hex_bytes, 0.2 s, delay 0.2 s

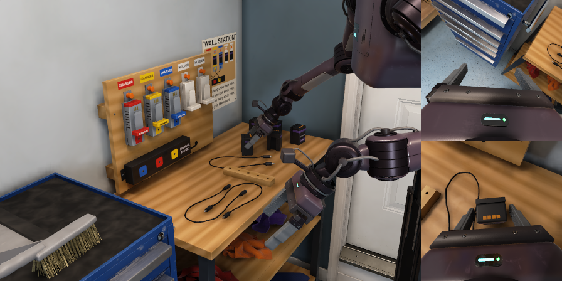R 133 668 1628, -67 74 0, 0 0 100, 78. L 112 497 748, -64 76 7, 9 -1 100, 110. Base. Camera 719, -1 37 93, 100 3 0

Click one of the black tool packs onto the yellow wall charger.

7FB7FD7FD80D81480CA6B800800800800800800000800800800
